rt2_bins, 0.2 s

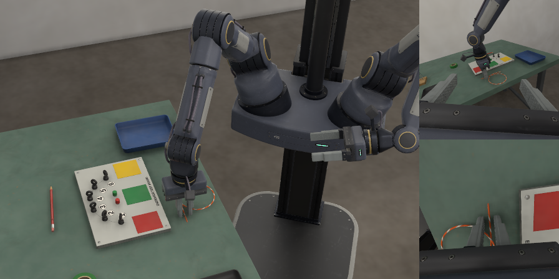R 531 -266 862, -1 0 -100, 51 -86 0, 16. L 419 51 1074, 19 -96 -18, -96 -14 -25, 110. Camera 1802 108 2233, -74 -18 -64, -25 97 2

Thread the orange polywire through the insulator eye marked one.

0 128 128 127 127 128 128 254 128 128 128 128 128 128 0
